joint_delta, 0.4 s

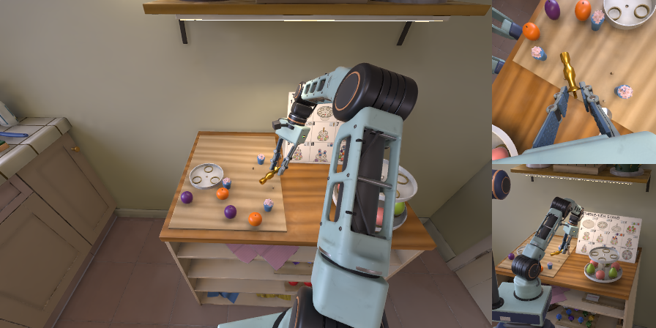R joints 29 47 21 73 0 77 -136, 553 -87 81, -20 31 -93, 84 55 0, 28. Torso joints 327. Base. Camera 3 122 620, 73 -11 -67, -15 -99 0

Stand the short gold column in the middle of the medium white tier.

R516327471633468428567472
